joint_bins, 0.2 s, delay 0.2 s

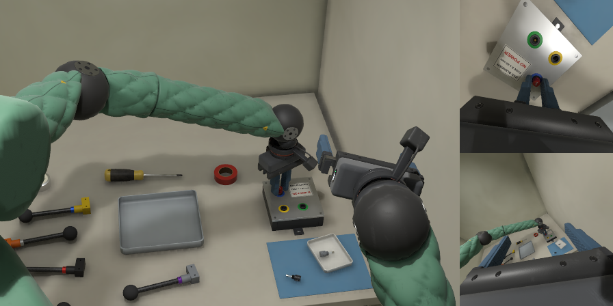R joints 37 37 -7 144 -121 81 34, 601 -175 644, 72 62 -31, 58 -79 -22, 110. L joints 75 25 -104 56 -90 65 -72, 964 226 60, 0 0 -100, -97 25 0, 20. Torso joints 864. Camera -128 -553 1340, 57 49 -66, 66 -75 1

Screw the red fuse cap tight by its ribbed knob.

128 128 128 128 128 128 128 255 128 128 129 128 128 129 214 46 128
